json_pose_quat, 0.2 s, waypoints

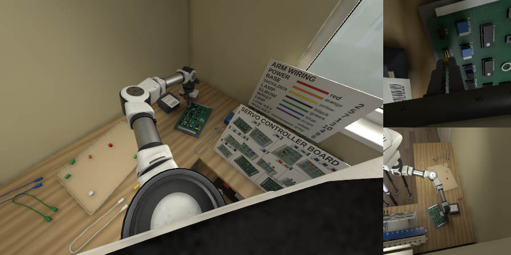R 845 -164 73, -1 0 -100, -64 -77 0, 7. Base. Head -15 55. Camera 240 -19 688, 56 -15 -82, -26 -97 0
{"arm": {"position": [0.845, -0.164, 0.073], "rotation": [0.001, 0.940, -0.341, -0.003], "gripper": 0.007}, "base": [0.000, 0.000, 0.000], "head": [-0.262, 0.958]}

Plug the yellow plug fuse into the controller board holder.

{"arm": {"position": [0.846, -0.164, 0.064], "rotation": [0.001, 0.940, -0.342, -0.001], "gripper": 0.000}}
